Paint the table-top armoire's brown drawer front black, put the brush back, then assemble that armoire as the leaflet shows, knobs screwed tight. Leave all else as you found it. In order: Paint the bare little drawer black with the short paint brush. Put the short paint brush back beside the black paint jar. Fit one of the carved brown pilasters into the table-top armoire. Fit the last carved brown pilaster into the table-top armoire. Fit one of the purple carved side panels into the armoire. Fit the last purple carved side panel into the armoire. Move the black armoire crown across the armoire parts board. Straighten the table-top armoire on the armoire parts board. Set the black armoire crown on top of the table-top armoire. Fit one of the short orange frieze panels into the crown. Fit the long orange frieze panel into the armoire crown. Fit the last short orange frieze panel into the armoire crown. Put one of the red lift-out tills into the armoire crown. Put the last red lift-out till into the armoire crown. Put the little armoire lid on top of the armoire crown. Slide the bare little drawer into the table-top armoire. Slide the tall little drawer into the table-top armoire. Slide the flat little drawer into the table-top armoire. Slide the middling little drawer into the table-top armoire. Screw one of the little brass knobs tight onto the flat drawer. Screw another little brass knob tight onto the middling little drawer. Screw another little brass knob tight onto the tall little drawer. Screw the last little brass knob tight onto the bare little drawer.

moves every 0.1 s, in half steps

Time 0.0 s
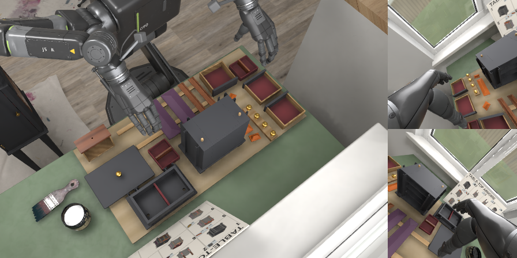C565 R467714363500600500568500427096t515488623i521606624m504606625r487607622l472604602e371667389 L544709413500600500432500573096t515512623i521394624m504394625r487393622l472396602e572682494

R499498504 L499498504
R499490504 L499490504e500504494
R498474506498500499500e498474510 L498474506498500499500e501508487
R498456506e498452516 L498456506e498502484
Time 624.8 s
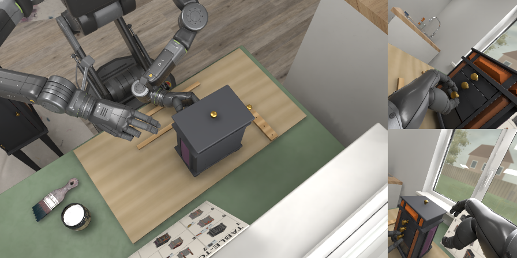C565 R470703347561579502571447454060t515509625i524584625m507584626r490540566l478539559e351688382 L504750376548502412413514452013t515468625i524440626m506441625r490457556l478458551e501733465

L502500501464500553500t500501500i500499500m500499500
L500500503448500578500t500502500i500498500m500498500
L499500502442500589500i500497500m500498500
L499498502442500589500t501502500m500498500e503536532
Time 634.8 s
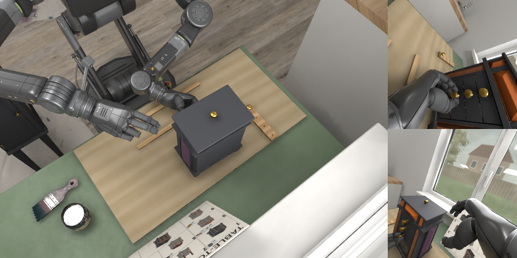C565 R470703347561579502571447454060t515509625i524584625m507584626r490540566l478539559e351688382 L504751376548498412417468455010t514466625i524441626m506442625r490457556l478458551e503730465

L502496501556500417500e474522501
L500496503536498447500
hold
L502498501502500497500t503483495i499510497m500505498
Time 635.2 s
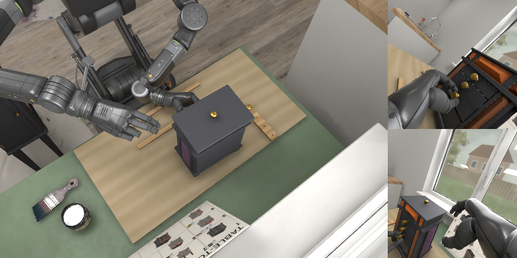C565 R470703347561579502571447454060t515509625i524584625m507584626r490540566l478539559e351688382 L504750376549501413414516452010t514467625i524441626m506442625r490457556l478458551e500733465

Lt502485496i499508498m500504499
Lt502483495i499509497m500504498
Lt501491498i499504499m500502499
L502498501499500502500t501500500i499500500m500501500
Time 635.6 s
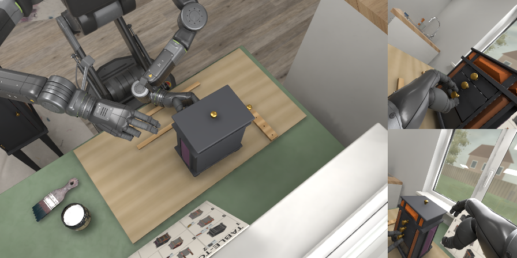C565 R470703347561579502571447454060t515509625i524584625m507584626r490540566l478539559e351688382 L504750376549502413414516452010t514467625i525441626m506441625r490457556l478458551e500733465

L502498501486500522500t501501500i499499500m500499500
L502498501463500555500t501501500i499498500m500499500
L499500502447500580500t501501499i500497499m500498499
L499500502441500588500t501502500i500497500m500497500
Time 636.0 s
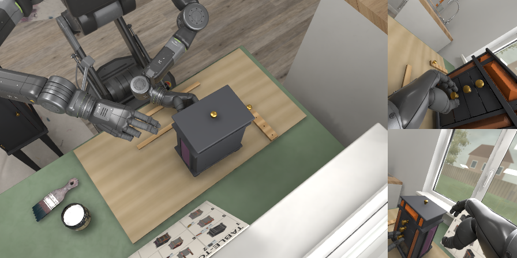C565 R470703347561579502571447453060t515509625i524584625m507584626r490540566l478539559e351688382 L504751376549499413415476453015t514469625i524439626m506439625r490457556l478458551e501735467

L499500504441500588500t500503500i500496500m500497500
L500498503439500590500t500503500e508540539
L500498503441500591500t500501500m500499500r500501502l500501501
L500498503442500589500r500502504l501502503
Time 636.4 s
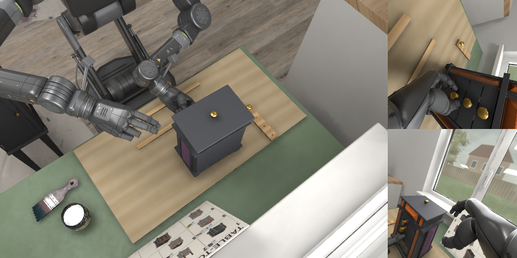C565 R470703347561579502571447454060t515509625i524584625m507584626r490540566l478539559e351688382 L504751376551495414453415477021t514472625i524435626m506436625r490457556l478458551e503743475

L498498503441500588500t501499499i500501499r500501503l501502506
L499498502439500590500r500501506l501502504
L499498502441500588500t501499500l500500502
L500498503441500588500r500500504l500500502e501538561
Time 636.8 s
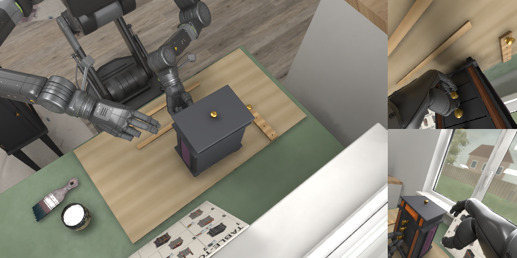C565 R470703347561579502571447454060t515509625i524584625m507584626r490540566l478539559e351688382 L504751376556494417516403518019t515471624i524436625m506437625r490459562l478461556e503752486

L500498503439500587500r500500502e511530561
L499496502438500588500r500500502l501501502e511526561
L496498502441502588500l501500502
L496498502441502588500r500500502
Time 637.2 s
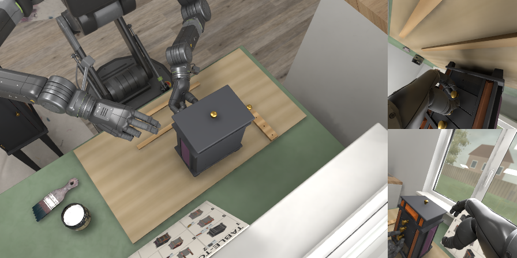C565 R470703347561579502571447454060t515509625i524584625m507584626r490540566l478539559e351688382 L504750376560497420567448552019t515470625i524436625m506437625r490459565l479461558e503758499

L499500504454500568500
L500500503475500533500
hold
hold
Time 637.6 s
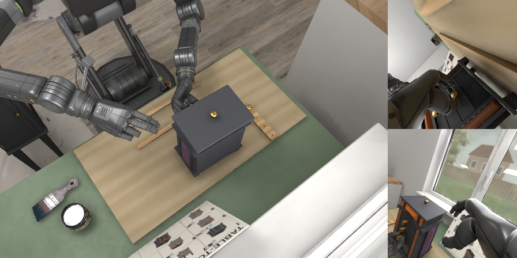C565 R470703347561579502571447453060t515509625i524584625m507584626r490540566l478539559e351688382 L504750376560499420579483560019t515470625i524436625m506437625r490459566l479461559e499763503

hold
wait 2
Lt500494499i500504500m500504500
hold
Lm500504500
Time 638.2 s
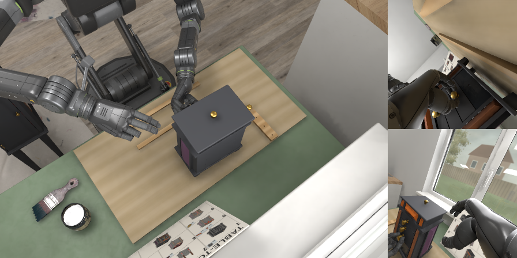C565 R470703347561579502571447454060t515509625i524584625m507584626r490540566l478539559e351688382 L504751376560499420579482559014t515468624i524438625m506439625r490459566l479461559e499763503

Lt500501500i500499500m500504500
Lt500495498i499502499m500502499r500500499
Lt501488496i499505498m500504497r500500497l500500498
Lt501486496m500504498
Lt501488497m500504498r500500497l501500497
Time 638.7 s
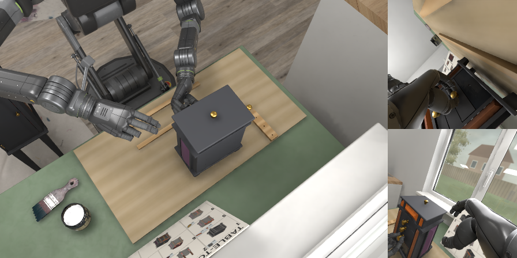C565 R470703347561579502571447453060t515509625i524584625m507584626r490540566l478539559e351688382 L504751376560499420579482559012t515466624i524439625m506440624r490459564l479461558e499763503

L500498503513500482500i499505499r500500497
L499498502536500447500m500505498l501499498e529476475
L500498503553500420500r500500497l500500498
L500500503559500412500t501488496i499506498l500500498e541452446
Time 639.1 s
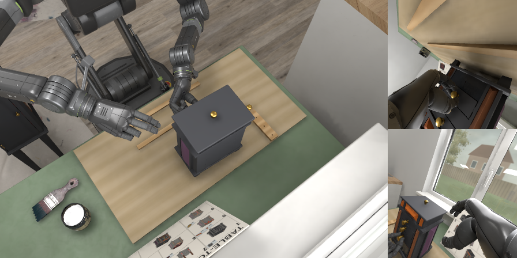C565 R470703347561579502571447454060t515509625i524584625m507584626r490540566l478539559e351688382 L504750376559496420567446551011t515466624i523439625m506440625r490459561l479460555e504758499

L503500502559500412500t501486495i499507498m500506497r500499497l500500498
L503498502561500410500t501485495m500507497l500499498
L503498502561500410500r500499497l500499498e510448430
L503498502559500412500l500499498
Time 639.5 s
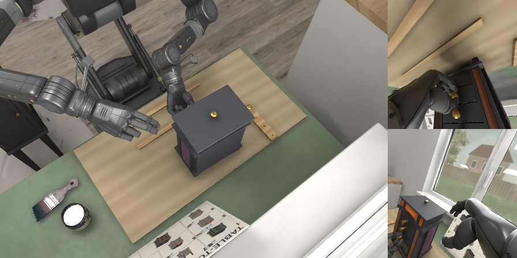C565 R470703347561579502571447453060t515509625i524584625m507584626r490540566l478539559e351688382 L504751376555493417514403518011t515466624i524439625m506440625r490458558l478460553e509747485

L502498504559500412500r500499498
L502498504559500412500
L502498504559500412500
L503496502559498412500
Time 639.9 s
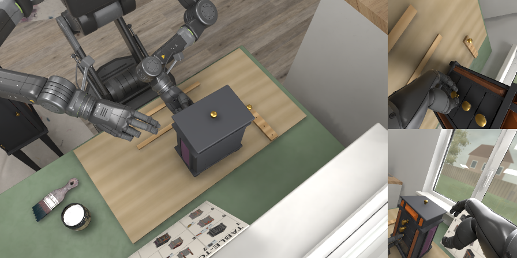C565 R470703347561579502571447453060t515509625i524584625m507584626r490540566l478539559e351688382 L504751376550494414451416477011t515466624i524440625m506440625r490458556l478459551e507737473

L503496502559498409500
L502496501558500411500
L503494502559500412500e475482473
L503494502559500412500e477502487
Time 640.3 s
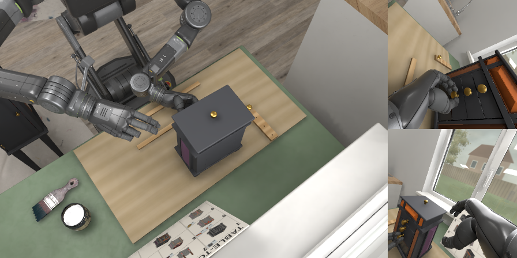C565 R470703347561579502571447454060t515509625i524584625m507584626r490540566l478539559e351688382 L504750376548499412414478453011t515466624i524440625m506441624r490458556l478459551e502731465

L502496504545500431500e483514499
L500498503521500466500
Lt502484495r500499499l500499500
L500498503500500500500
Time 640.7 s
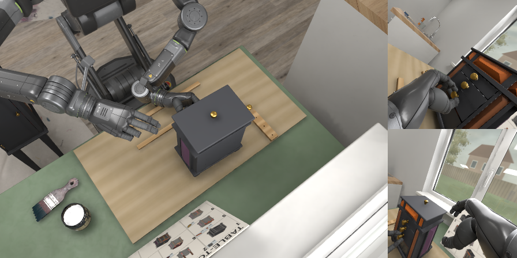C565 R470703347561579502571447454060t515509625i524584625m507584626r490540566l478539559e351688382 L504750376548501413414516452011t515466624i524440625m506441624r490457556l478458551e500733465

hold
Lt502488496i499505498m499504498
Lt500496499i500502500m500502500
L500498503495500506500t500501500i500499500m500499500
L500498503475500536500t500501500i500499500
L502500501455500569500t500502500i500498500m500498500
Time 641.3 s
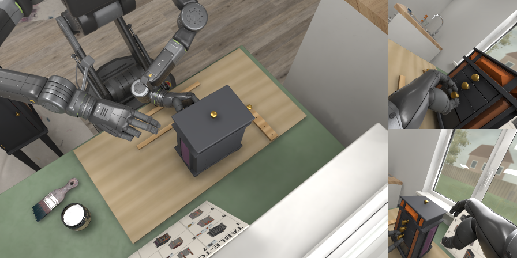C565 R470703347561579502571447454060t515509625i524584625m507584626r490540566l478539559e351688382 L504750376548500413413504452014t515468624i524439625m506439625r490457556l478458551e500733466

L500500503443500588500i500498500m500498500
L500498503439500590500i500499500
L499498502439500590500
L500500503442500589500
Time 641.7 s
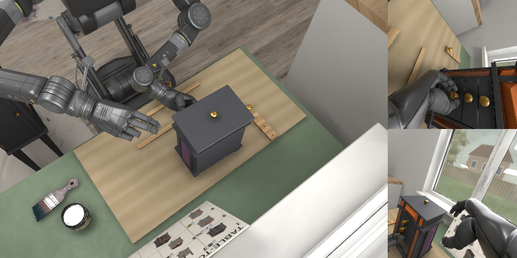C565 R470703347561579502571447454060t515509625i524584625m507584626r490540566l478539559e351688382 L504751376550496414434433465017t515469624i524437625m506437625r490457556l478458551e502739471

L498498503442500589500r500502503l501502502
L499498502441500588500t500501500i500499500m500499500r500502504l501502503
L499498502441500588500r500501504l500500503
L500498503441500588500r500500502l500500503e495552559
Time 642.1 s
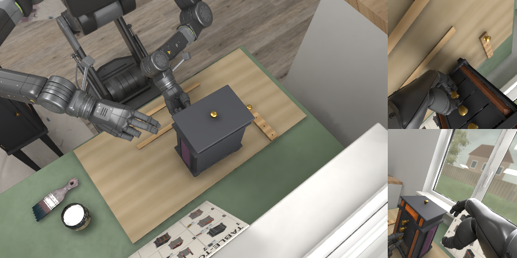C565 R470703347561579502571447454060t515509625i524584625m507584626r490540566l478539559e351688382 L504751376554494416491400502018t515470624i524437625m506437625r490459559l478460554e504747481

L500498503439500590500r500500502l500500503
L500498503439500590500r500500502e503538562
L499496502439500587500e508528562
L498498503441500588500r500500502l500500502e504526561
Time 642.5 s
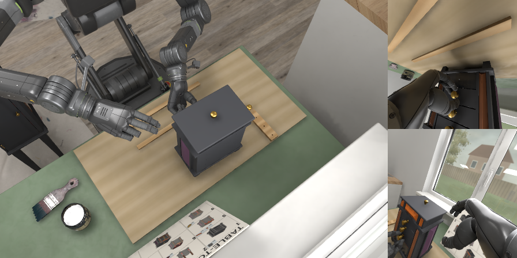C565 R470703347561579502571447454060t515509625i524584625m507584626r490540566l478539559e351688382 L504750376559495419552425542019t515470624i524436625m506437625r490458562l478460557e504756494

L498498503441502588500
L499496502443502582500r500500502
L500500503463500552500r500500502l501500501
L499500502485500519500
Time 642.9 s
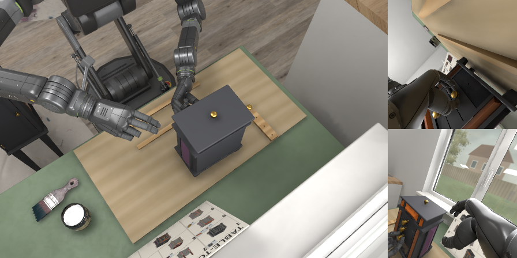C565 R470703347561579502571447454060t515509625i524584625m507584626r490540566l478539559e351688382 L504750376560500420578481559019t515470624i524436625m506437625r490459564l478460558e499762503

hold
L499500502r500501501l500501501
hold
hold
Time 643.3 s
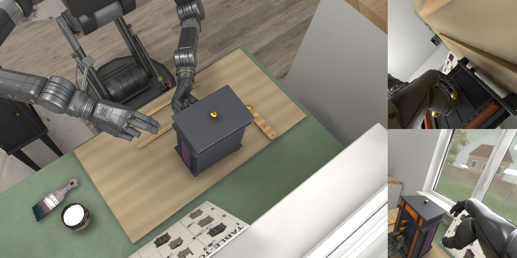C565 R470703347561579502571447453060t515509625i524584625m507584626r490540566l478539559e351688382 L504750376560499420579483559019t515470624i524436625m506437625r490459565l478461560e499762503

Lt500497500i500502500m500502500r500500501
Lt500495500i500504500m500504500r500500501
Li500504500
Lt501500500i500505500m500504500
Lt501497499i499501500m500501500
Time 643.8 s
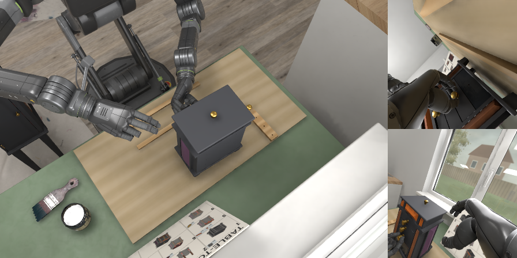C565 R470703347561579502571447454060t515509625i524584625m507584626r490540566l478539559e351688382 L504751376560499420579482559014t515469625i524440626m506440625r490460566l478461560e499762503

Lt501490497i499504499m500503499r500500498l500500499
Lt501482494i499506497m500505497r500500497l501500497
Lt502481494i499507497m500506497
L499496502504500495500i499508497m499507497r500500497
L499498502524500465500r500500497l501499497
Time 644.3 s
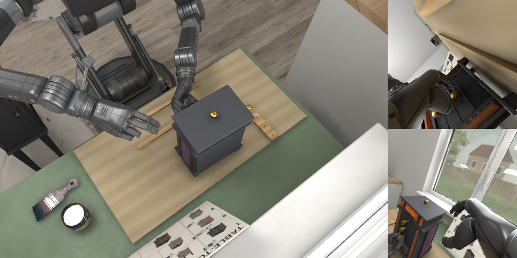C565 R470703347561579502571447454060t515509625i524584625m507584626r490540566l478539559e351688382 L504750376560499420578481559011t515466624i524440625m506440625r490460563l479461557e499762503

L499500502545500431500
L500500503557502412500r500500497e545454451
L503500502561500410500r500500497l500500498
L503500502562500409500
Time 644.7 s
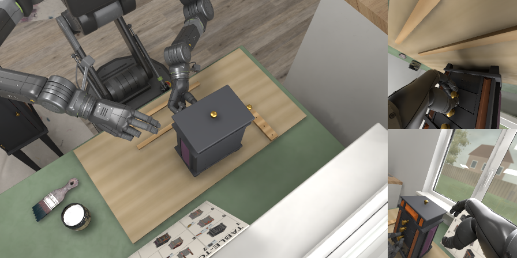C565 R470703347561579502571447454060t515509625i524584625m507584626r490540566l478539559e351688382 L504751376558495419551424541010t515466624i524440625m506441625r491460560l479460554e507754494

L503498502561500410500r499499497l500500498
L503498502559500412500
L503498502561500410500
L502498504561500410500t501484494r500499499l500499499e484454435
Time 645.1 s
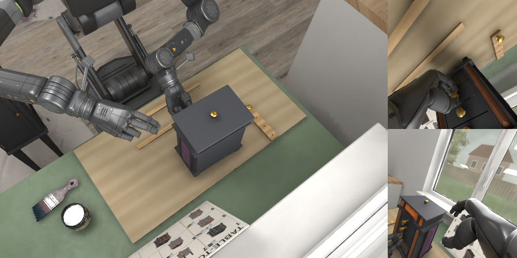C565 R470703347561579502571447453060t515509625i524584625m507584626r490540566l478539559e351688382 L504751376553493416490401502010t515466624i524440625m505441625r490459557l479460552e510742480

L502498504559498412500
L500498503559498409500
L503496502558500411500r500499499l500499499
L503496502559500412500
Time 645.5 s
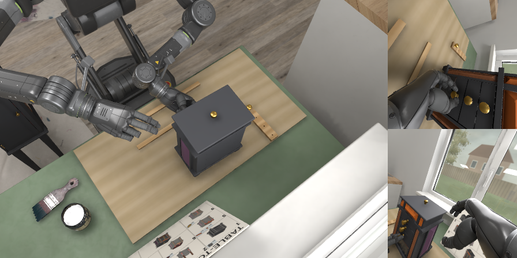C565 R470703347561579502571447453060t515509625i524584625m507584626r490540566l478539559e351688382 L504751376549496413432435465010t515466624i524440625m505441625r490458556l478459551e506734469

L502496504559500412500
L503494502558500411500e475494481
L502494501553500417500e476520499
L500496503534498448500
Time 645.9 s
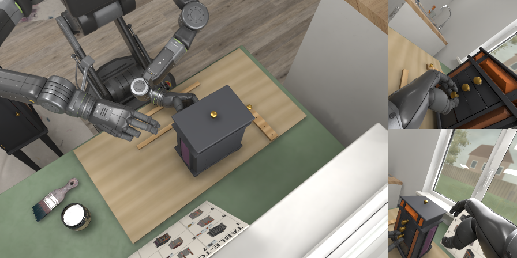C565 R470703347561579502571447454060t515509625i524584625m507584626r490540566l478539559e351688382 L504750376548501412412506452010t514466624i524441625m505441625r490458556l478458551e501732465

L500498503513500480500
hold
L502498501499500502500
hold
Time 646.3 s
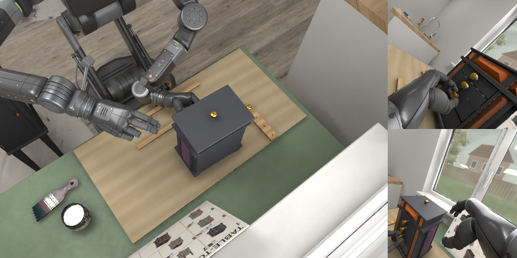C565 R470703347561579502571447454060t515509625i524584625m507584626r490540566l478539559e351688382 L504750376548502413414516452010t514466624i524441625m505441625r490458556l478458551e500733465

hold
Lt501491498i499504499m500503499
L502498504495500506500t500501500i500501500m500501500
L500498503475500536500i500499500m500499500
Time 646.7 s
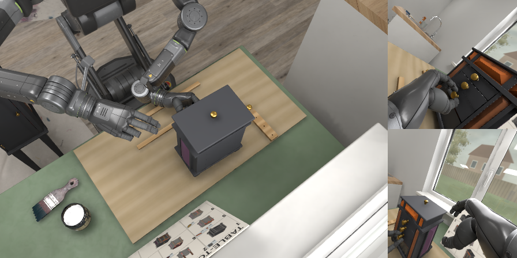C565 R470703347561579502571447453060t515509625i524584625m507584626r490540566l478539559e351688382 L504750376549501413413510452012t514468624i524441625m505441625r490458556l478458551e500733465

L500500503455500569500t500501500i500498500m500498500
L500500503443500588500t501501500i500497500m500497500
L500498503441500588500
L499498502439500590500
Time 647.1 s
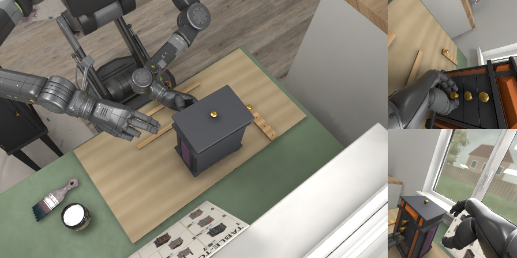C565 R470703347561579502571447454060t515509625i524584625m507584626r490540566l478539559e351688382 L504751376550496413429441462017t514469624i524438625m505438625r490458556l478458551e502738470

L499500502441500588500e507542540
L499498502441500591500i500499500m500499500r500500503l500502504
L500498503442500589500r500501504l500501503
L500496503441500588500r500501503
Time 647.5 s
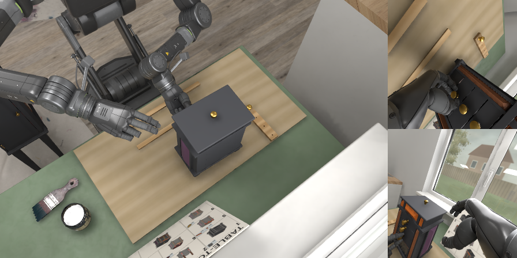C565 R470703347561579502571447454060t515509625i524584625m507584626r490540566l478539559e351688382 L504751376554494416484401496018t514469624i524437625m505437625r490458559l478460554e503746479

L498498503441500588500t500501500i499499500m501499500r500503504l501502503
L498498503441500588500r500502504l501502503
L499498502441500588500l501501503e504534561
L500498503439500587500t501500500r500500502e517524563
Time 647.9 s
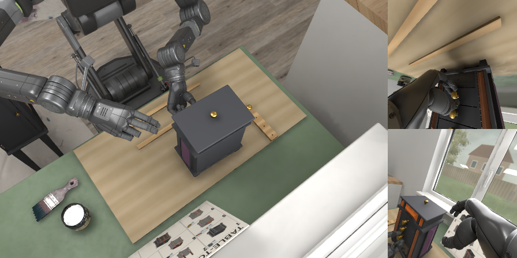C565 R470703347561579502571447454060t515509625i524584625m507584626r490540566l478539559e351688382 L504750376558495419545419537019t514470624i524436625m506436625r490460563l479461557e503755491

L500498503439500587500r500500502l500500502
L498500503439502590500r500500502
L496498502444502583500l500500502
L499498502463500552500r500499501
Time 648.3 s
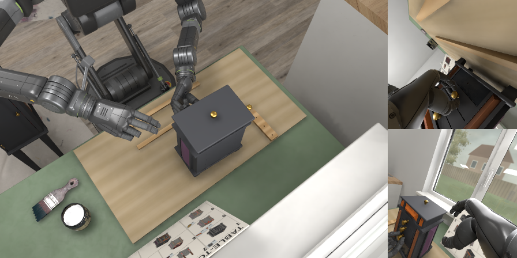C565 R470703347561579502571447454060t515509625i524584625m507584626r490540566l478539559e351688382 L504750376560500420578478559019t515470624i523436625m506436625r490460565l479461559e500762502

Lr500499501
hold
hold
hold
L500498503500500500500t500495500i500504500m500504500
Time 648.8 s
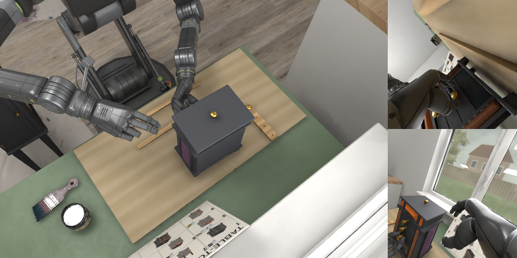C565 R470703347561579502571447453060t515509625i524584625m507584626r490540566l478539559e351688382 L504750376560499420578482559019t515470624i523436625m506436625r490460566l479461559e498763503

hold
Lt500495500i500504500m500504500
Lt500501500i500499500m500504500
Li500499500m500505500
Lt500494498i500503499m500501499
L500498503t501487497i499506499m500502499r500500498l500500498
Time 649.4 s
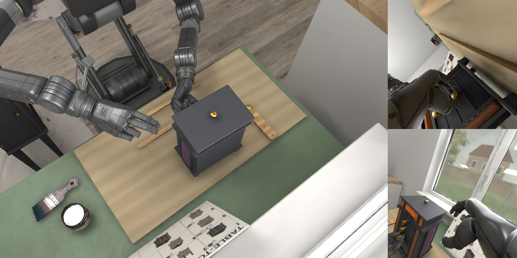C565 R470703347561579502571447453060t515509625i524584625m507584626r490540566l478539559e351688382 L504750376560499420579482559013t515468625i524439625m507441625r490460566l479461559e498763503

Lt501488497i499505499r500500497l501500497
L499498502512500481500m500503498
L499500502536502447500t501489497i499506498m499504498r500500497l501499497
L499500502553502420500t501487496m499505497r500500497e547458458
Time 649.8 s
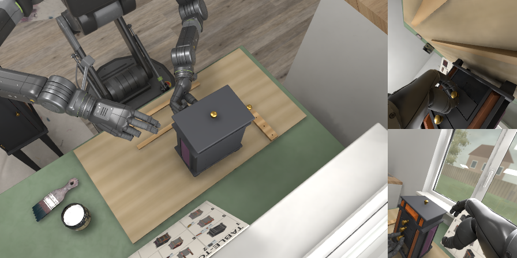C565 R470703347561579502571447454060t515509625i524584625m507584626r490540566l478539559e351688382 L504750376559497419571454554012t515466624i523439625m506441625r490460562l479460556e501760501

L503500502561500410500i499507498l500500498
L503498502559500412500t502485495i499507498m500506498r500500497l500500498
L503498502559500412500t502483494i499508497l500500498e521448433
L503500502561500410500i499509497m500506497r500499497l500499498
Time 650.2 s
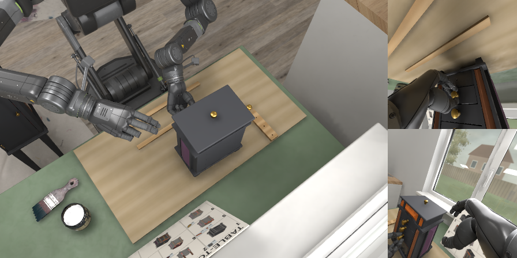C565 R470703347561579502571447453060t515509625i524584625m507584626r490540566l478539559e351688382 L504751376555493417522405522011t515466624i524439625m506441625r491460559l479460553e509750489

L502500504559498412500l500499498
L504498505559498412500m500506497
L502498504559500412500r499499498l500499499
L503496502559500412500
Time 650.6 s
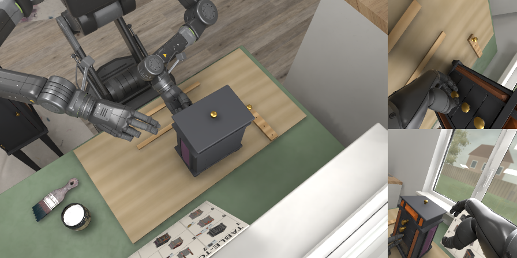C565 R470703347561579502571447453060t515509625i524584625m507584626r490540566l478539559e351688382 L504751376551494414458411481010t515466624i524440625m506441624r490458557l478459551e508739476

L503496502559500412500
L503496502558498411500
L503494502558500411500
L503494502558500411500e475482473
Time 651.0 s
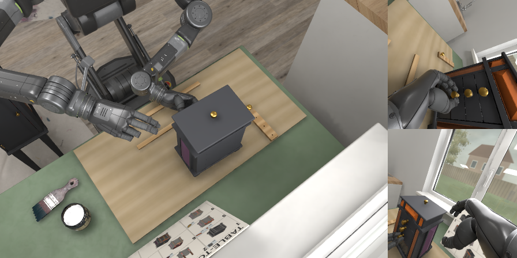C565 R470703347561579502571447453060t515509625i524584625m507584626r490540566l478539559e351688382 L504751376548498412416469455010t514466624i524440625m506441624r490458556l478459551e504731466

L503494502558500411500e474508491
L502496504546500430500t503483494r500499499
L500496503524500465500e492510501
hold
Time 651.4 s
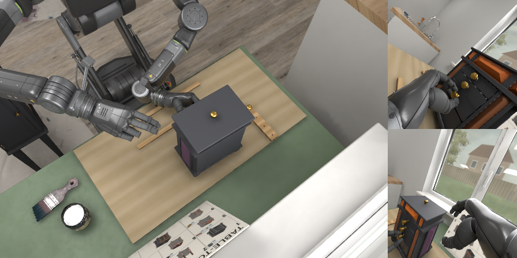C565 R470703347561579502571447454060t515509625i524584625m507584626r490540566l478539559e351688382 L504751376548502412413516453010t514466624i524440625m506442624r490458556l478459551e501732465

hold
Lt503487496i498506498m500503499r500499500
Lt503490498i499504499m500502500
Lt501497500i500502500m500501500r500500499
L500498503495500506500t500501500i501500500m500500499r500501500
L502498501475500536500i500499500m500499500
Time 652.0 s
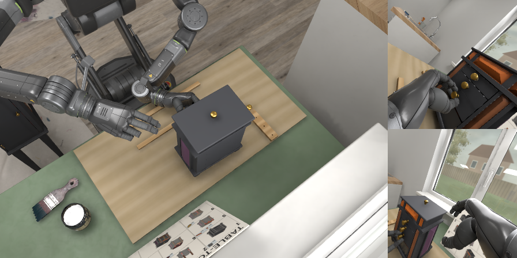C565 R470703347561579502571447454060t515509625i524584625m507584626r490540566l478539559e351688382 L504750376548502413413514452013t514468625i524440626m506441625r490457556l478459551e500733466

L502498501455500569500t500501499i500498499m500498499
L500500503443500588500t500501500i500497500m500498500
L500500503441500588500i500498500m500498500
L499500502439500590500t501501500m500499500
